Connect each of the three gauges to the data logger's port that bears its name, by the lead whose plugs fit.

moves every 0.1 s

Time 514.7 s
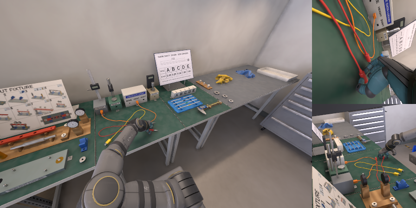C540 R494650360542591495512500599004t514526590i515550591m505537562e469583261

Rt501506497i501494497
Rt501507498i501493498m500500497
Rm500500497
R501500500
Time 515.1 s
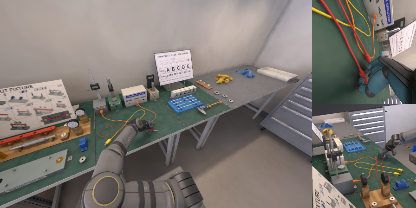C540 R494650360542591495512500599003t515528590i515549591m505537558e469583261

R501500500i501493497m500500497
hold
R501498501
R501489501t500505498i501494498m500500498
R501478501t500503499i501496499m500500498
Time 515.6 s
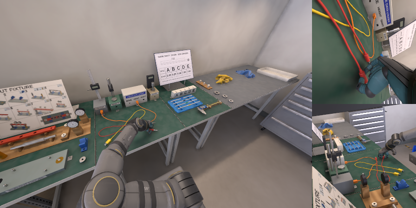C540 R494648359542591495512500599003t515527590i515549592m505537555e470582261

R500469501t500502499i500497499
R500465501
R501462505e505493498
R502462511m500500501e504493504
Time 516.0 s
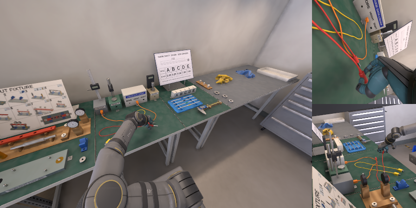C540 R494636360542591495512500599004t515527590i515549592m505537554e472579259

R503468519
R504477523
R504487519
hold
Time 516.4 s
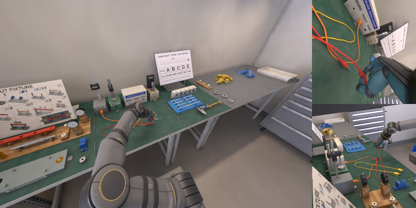C540 R495629366542591495512500599004t515527590i515549592m505537555e473577264

hold
R500500501
hold
hold
B503493500
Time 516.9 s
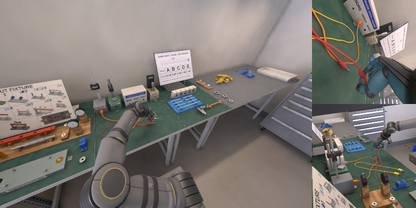C540 R495629367542591495512500599004t515527590i515549592m505537555e472577265

B507482500
B513468501
B518457501
B522447501
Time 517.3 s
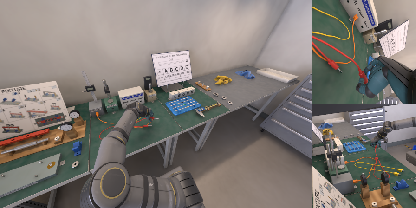C540 R495628367542591495512500599004t515527590i515549592m505537555e473577266

B524441501
B525438501
B525439501
B523443500
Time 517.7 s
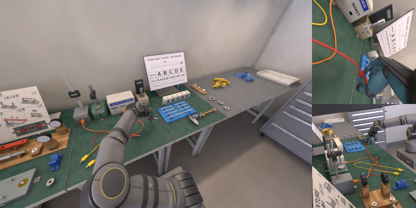C540 R495629367542591495512500599004t515527590i515549592m505537555e472577265

B520449501
B517459501
B512471501
B507484500
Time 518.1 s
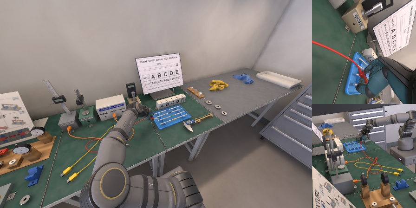C540 R495629367542591495512500599004t515527590i515549592m505537555e472577264

hold
hold
B500500500
hold
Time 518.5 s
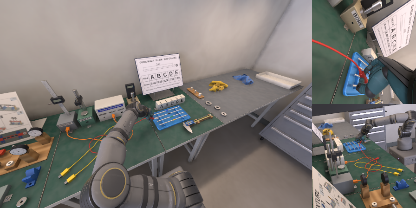C540 R495629367542591495512500599004t515527590i515549592m505537555e473577265

hold
hold
hold
Rt501502500i501496498
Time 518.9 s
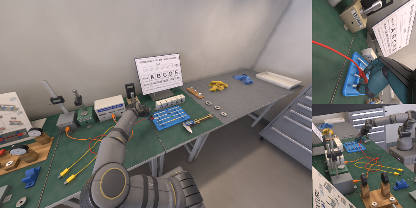C540 R495629367542591495512500599004t515527590i515549592m505537555e472577265

R499500502500497500500
R495500504500489500500
R491501508500479500500
R488501510500471500500
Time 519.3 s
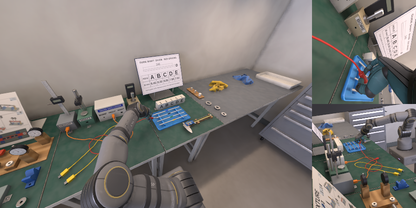C540 R493629368543590500501500600004t515526591i516548591m505537555e475574264

R486501512500466500500
R484501513500464500500
R484501513500464500500
R485502514499464501500
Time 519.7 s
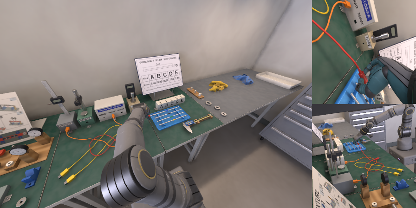C540 R487629373539590518457500590004t515526591i516548591m505537555e489562268

R485503513499464501500
R486502513499464501500t500504498
R485500513500464501500t500505498i500496498m500500499e549488532
R486497514501464501500t501506498i501496497e530496527
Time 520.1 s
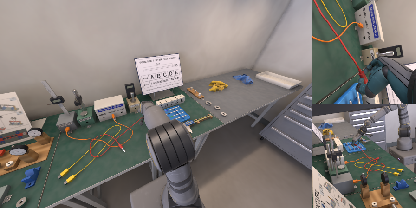C540 R482630378528591531424501565004t515526591i515548591m505537554e508553279

R486498514501464501500t501507498i501495497
R485499514501463501500t501507497i501494496m500501499
R484501514500462501500t500507497
R484501515500462501500
